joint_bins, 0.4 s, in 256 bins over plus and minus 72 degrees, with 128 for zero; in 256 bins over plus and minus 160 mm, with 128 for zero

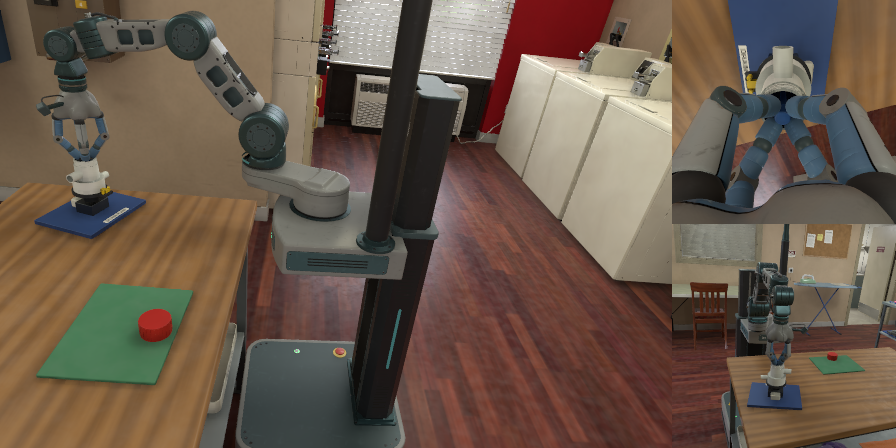R joints 25 -21 32 75 0 73 61, 664 -105 179, 0 0 -100, 42 -91 0, 13, tips 0 -18 157, 16 0 157, 0 14 158, -16 0 157. Torso joints 575. Base. Camera 150 1061 671, -11 -87 -49, -99 7 11

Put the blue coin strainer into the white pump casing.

128 128 128 127 128 129 128 33 128 122 128 135 128 128 128 135 128 122 128 128 128 128 128 128
